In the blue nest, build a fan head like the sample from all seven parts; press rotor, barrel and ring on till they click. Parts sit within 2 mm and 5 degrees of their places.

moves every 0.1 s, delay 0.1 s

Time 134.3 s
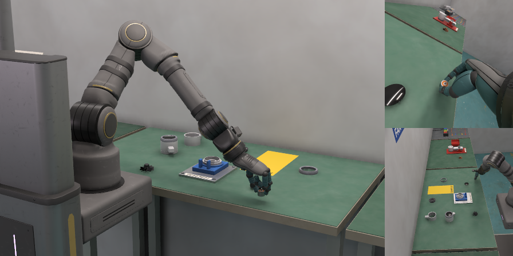C515 R545636608520595524578500438008t513524605i513553606m506537555e460540634

R475482549500496500500
R475486551500496500500
R474488552500496501500
R474490553500496501500
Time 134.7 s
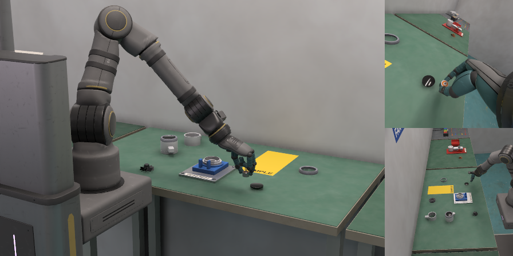C515 R536630626519595525581500442008t513524605i513553606m506537555e449531624

R474492553500496500500
R474494553500496500500
R474495554500496500500
R474498553500496501500e490502508
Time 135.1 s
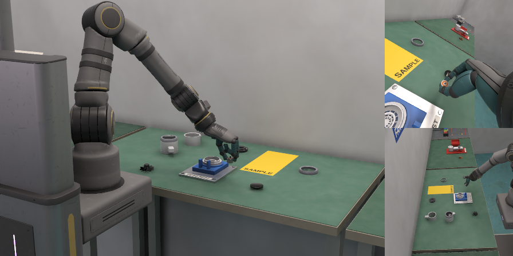C515 R527628646517595526584499446008t513524605i513553606m506537555e445529620

R475501551501496501500e489505515
R478507543501496500500e490508519
R483511534500497500500
R490514520
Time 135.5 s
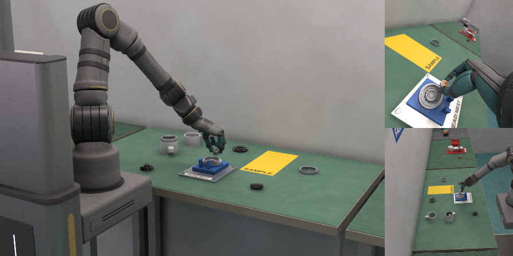C515 R518629663516595527586499450008t513524605i513553606m506537555e441532627

R496514509
R500510502
hold
hold
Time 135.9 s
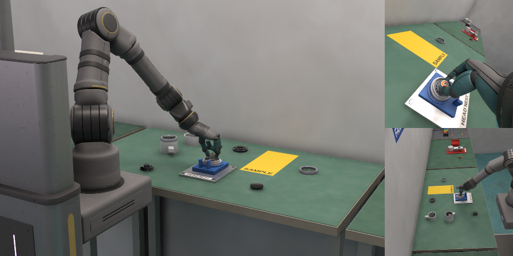C515 R517633665516595527587500450008t513524605i513553606m506537555e441534631

hold
hold
R500501499501500500500
R500502498
R500504498
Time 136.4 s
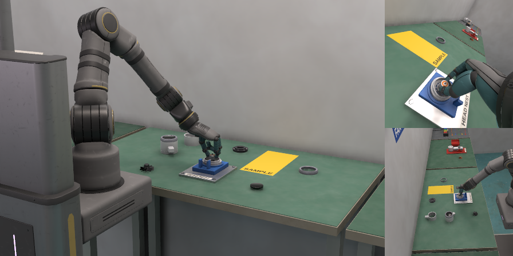C515 R517634665516595527587500450008t513524605i513553606m506537555e441534631

R500504499
R500503500
hold
hold
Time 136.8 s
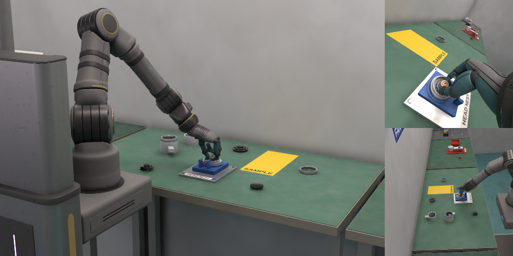C515 R517635665516595528587500450008t513524605i513553606m506537555e441535632

hold
Rt501503499i500497499
Rt500499500i500499500
Ri500501500
Rt500499500i500502500
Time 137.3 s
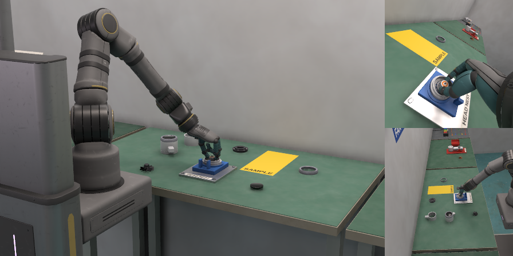C515 R517635665516595528587500450010t513523605i513553606m506537555e441535632

Rt500498500i500503500
hold
Rt500499500i500502500m500500502
hold
Rm500500505
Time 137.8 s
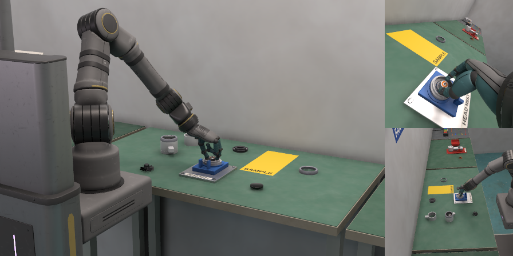C515 R517635665516595528587500450013t513521605i513557606m506537557e441535632

Rm500500502
Rt500501500m500500502
Rm499500502
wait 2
R501491500m500500501
R498482500t500498500i500502500
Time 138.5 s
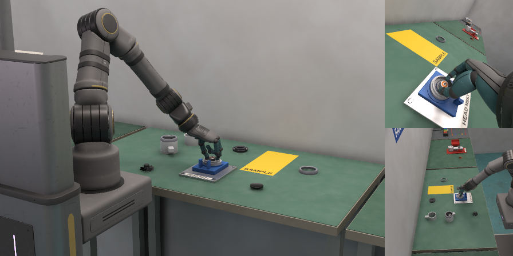C515 R517635665516595527587500450012t513522605i513557606m505537561e441534631

R486476500500500501500t500492500i500507500
R471478501t500491500i500508500
R455484502
R445491502499500500500
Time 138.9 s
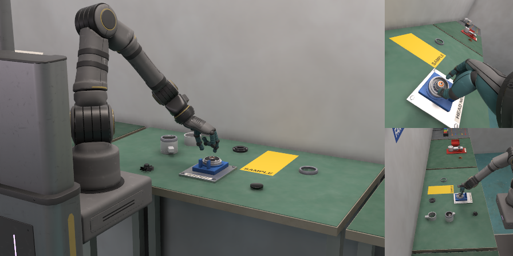C515 R510627665515595528587501450023t513515605i513564606m505537562e440529619

R439498501
R437503501499500501500
R437508501499500501500
R438513501
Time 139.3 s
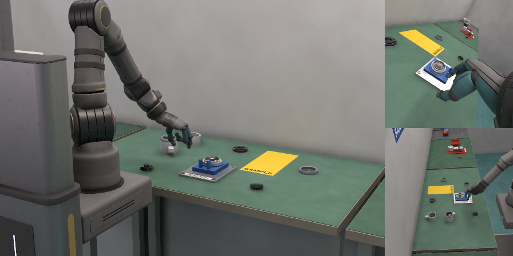C515 R487626666515595527587500450025t513513605i513566606m505537562e438526612

R445518501499500501500
R455522501e477507516
R472522501499500501500
R487519501
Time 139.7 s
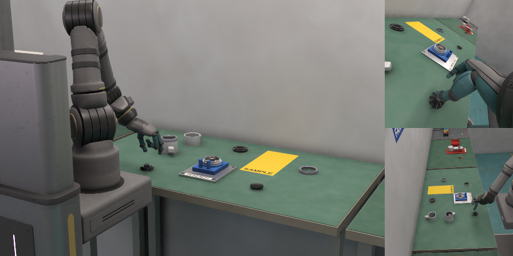C515 R468633667515595526587500450025t513513605i513566606m505537562e431528617

R497512500
hold
hold
hold
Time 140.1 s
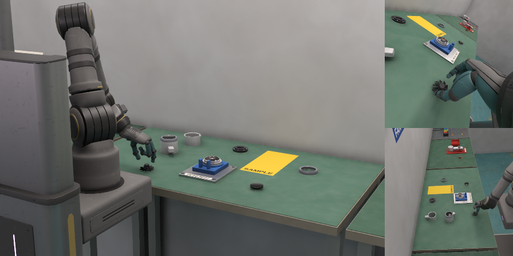C515 R466637667515596526587500450025t513513605i513566606m505537562e428530619

R502504501t500504500i500496500
R504507501t500506500i500494500
R504509501t500506500i500494500
R502509500t500505500i500495500
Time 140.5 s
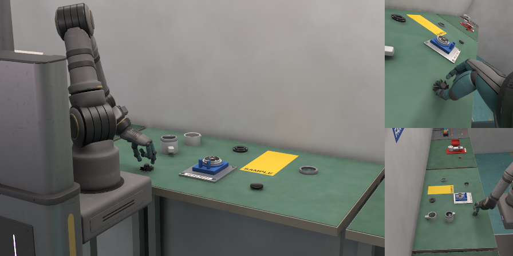C515 R467639667515596526587500450018t513518605i513560606m505537562e427531622

R501508500t500503499i500495499
R501506500t500507499i500491498m500499498
Rt499500500i500498500m500499501
Rt499499500i499502500m500500501
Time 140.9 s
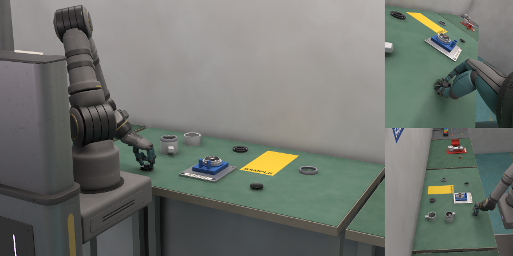C515 R467641667515596526587500450009t513523604i513553605m505536561e426532624

hold
Rt500504500i500496500
Ri500496500
Ri500496500
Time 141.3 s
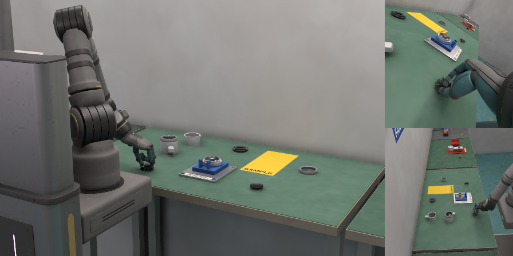C515 R467641667514596526587500450008t513524604i513553605m505537562e426532624

R500500500t500504500i500495500
hold
Rt500501500i500498500
Rt501505499i501495498m500500499
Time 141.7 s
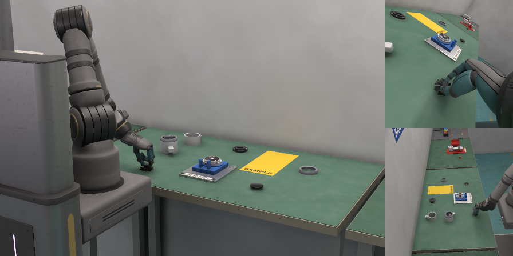C515 R467641667515596526587500450006t513525605i513551606m505537562e426532624

Rt501508498i501493497m500500497
hold
Rt501509498i501492498m500500497
Rm500500497
hold
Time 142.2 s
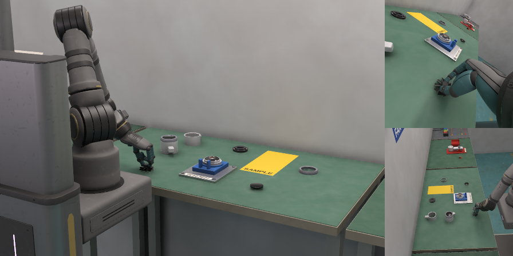C515 R467641667514596526587500450005t513526605i513551605m505537559e426532624

Rm500500497
hold
R503496500500499500500
R506487500500497500500m500500498
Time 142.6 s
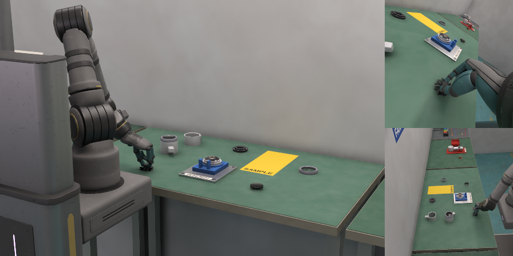C515 R467641667514596526587500451005t513526605i513551605m505537556e426532623

R517478500500494500500
R532472499500489500500
R547471499500485500500m500501498
R555473499500484500500
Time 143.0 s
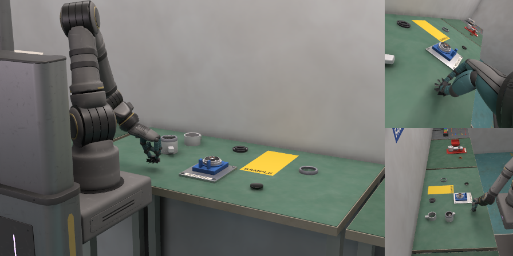C515 R477632667511596527592500462005t513527605i513551605m505537554e435527613

R558478499500484500500
R560482499500484500500
R561485499501484499500
R561489499501484500500
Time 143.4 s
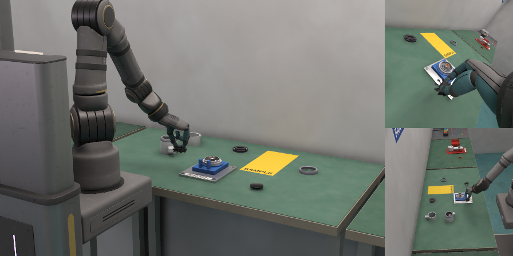C515 R498625666504596529598501482005t513527605i513551605m505538553e443525606

R556495499500485499500
R549503499500487499500
R535510500500490499500
R519514501
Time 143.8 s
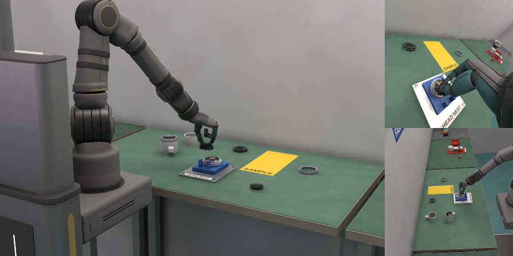C515 R516625665500596529600501499005t513527605i513551605m505538553e444527615

R507512501
hold
hold
hold
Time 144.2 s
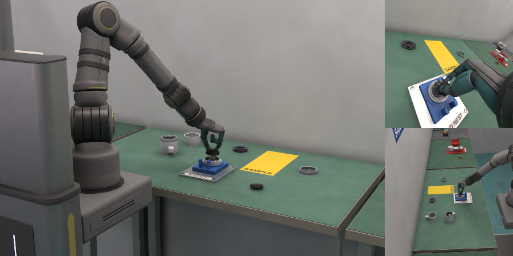C515 R517628665499596529600500500005t513527605i513551605m505538553e443529621

hold
R500501500
R499502500
R499504500
R500505501
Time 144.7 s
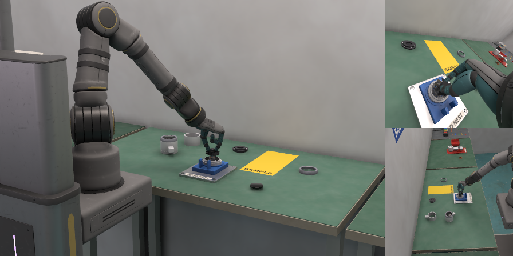C515 R517629665500596529600500500005t513527605i513551605m505538553e441530623

R501505500
R501505501
R500505500
R500505500e492507513
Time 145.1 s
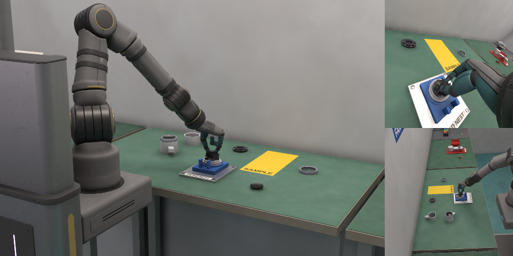C515 R517631665500596529600500500005t513527605i513551605m505538553e439532628

Re494506510
R501500500500500500500
hold
hold
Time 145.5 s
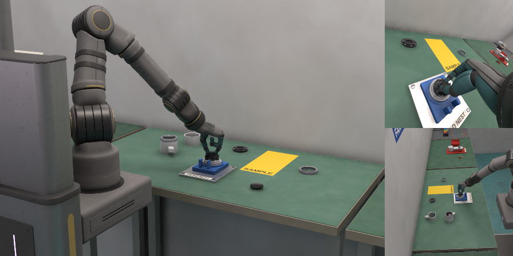C515 R517631665500596530600500500005t513527605i513551605m505538553e438533629

hold
hold
hold
R500502500
R500504500
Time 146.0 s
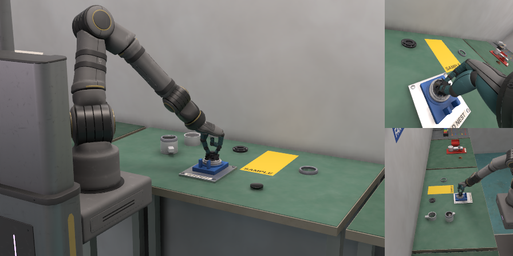C515 R517631665500595530600500500005t513527605i513551606m505538553e438533629

R500505500
R500507500
R500508500
R500510500
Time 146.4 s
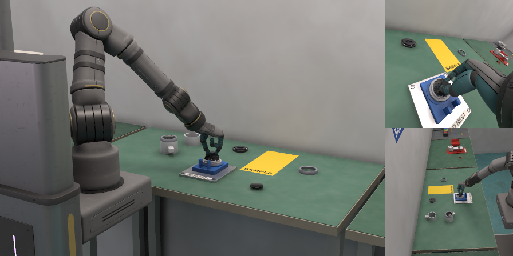C515 R517632665500595530600500500005t514526605i513550605m505538553e436535632

R500511501
R500512501
R500513501
hold
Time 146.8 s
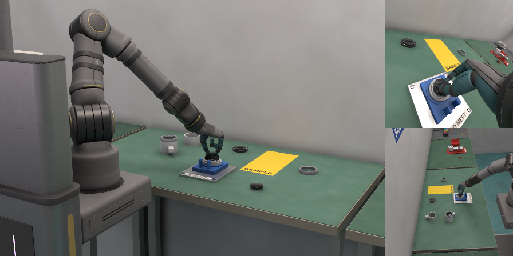C515 R517632665501595531600499500006t515525605i513549605m505538553e435536634

hold
hold
R499507502
R499502502t498507498i500495499
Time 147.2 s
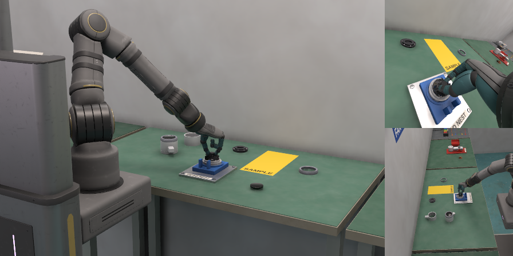C515 R517632665500595531600499500006t516525605i513549605m505538553e435536633

R499501502t499502500i500498500
R499500501t500499500i501500500
Rt501498500i500501500
Rt501498500i500502500
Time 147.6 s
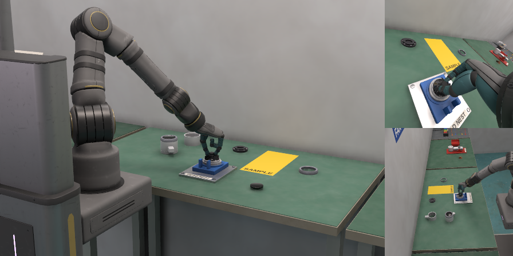C515 R517632665500595530600500500008t515524605i514551605m505538553e436534631

Rt501497500i500502500
Rt500496500i500505500m500500501
R500496501t498498500i499507500m500497503
R501491500i499507500m500499503
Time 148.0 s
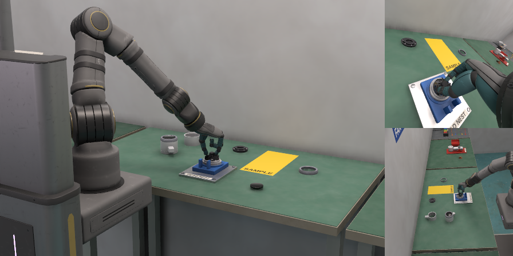C515 R517631665500596530600500500013t515521605i513555605m505537554e437534630

R501486500i499504500m500499507
R501484500t499500499i500501500m500501506
R501488500i500499500m500500503
R501494500t499500500m500500502
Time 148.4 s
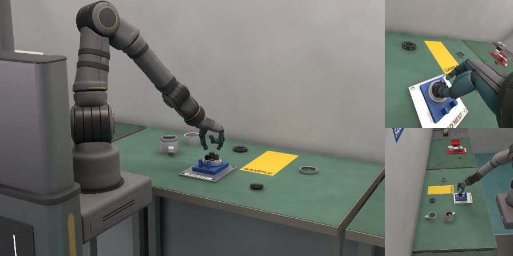C515 R517626665500595530600500500014t514521604i513559605m505537560e444528617

Rm500500502
hold
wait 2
Rt500497500i500504501m500500504
Rt499488501i500515502m499502518
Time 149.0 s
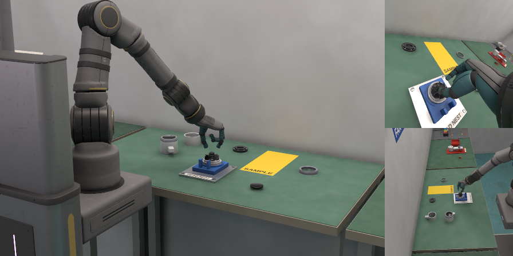C515 R517626665500595530600500500014t513521605i513558605m505536562e444528617

Rt500477500i503523500m498519535
Rt500474498i505522498m499543537
Rt500480497i505517497m500549523
Rt500489498i505509498m502533507
